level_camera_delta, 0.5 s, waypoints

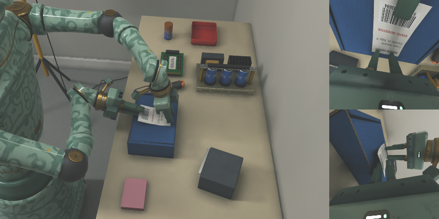R -62 861 756, 96 26 -9, 26 -97 -2, 12. L 43 867 744, 26 97 -2, 9 0 100, 28. Base. Camera 951, 2 75 67, 100 -3 0

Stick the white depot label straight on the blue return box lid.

R469502504500500500501 L500505500 B500500500
